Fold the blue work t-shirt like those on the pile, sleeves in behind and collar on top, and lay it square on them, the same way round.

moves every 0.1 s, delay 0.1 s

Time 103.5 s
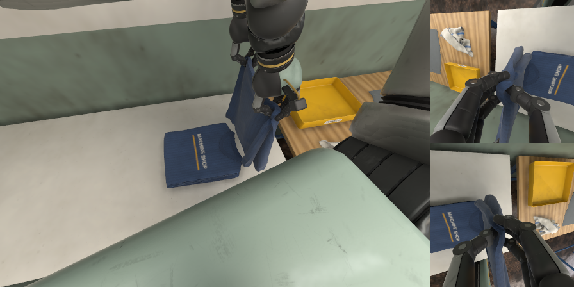C560 R524576373528595513594470519005t500486643i523494644m500509648r477498645e559481320 L534576320533594507408534481004t500513644i523504643m500491648r477502645e439504290 E475560

R499512498e498519499 L499512497e501517498
R499504498e498511499 L499504498
Re498503500
hold
hold
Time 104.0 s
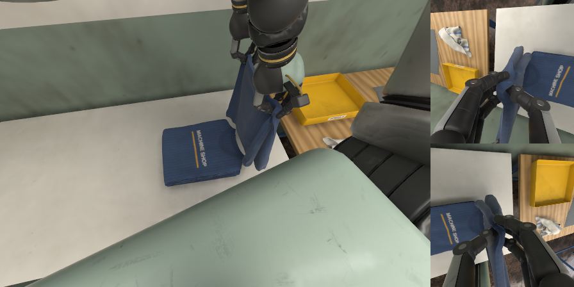C560 R523574373528595513594470519005t500486643i523494644m500509648r477498645e559482319 L534574320533594507408534481004t500513644i523504643m500491648r477502645e439504289 E475560

hold
hold
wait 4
R497504497 L497504497
R494508496 L495509496
R492510496 L492511495
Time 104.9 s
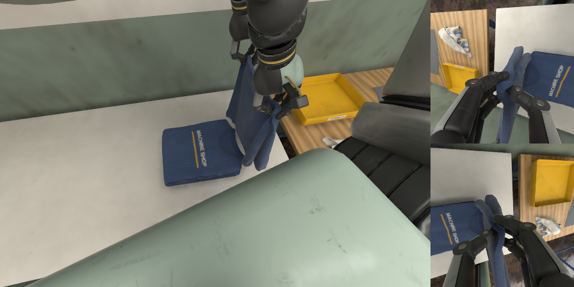C560 R523575372528595513594470519005t500486643i523494644m500509648r477498645e558482321 L533576320533594507408534482004t500513644i523504643m500491648r477502645e438506290 E475560

R491511496500499499500 L491510495
R490510495 L490509495500499500500
R489509495 L489509495
R488508495 L488509495
R486508495 L486508495
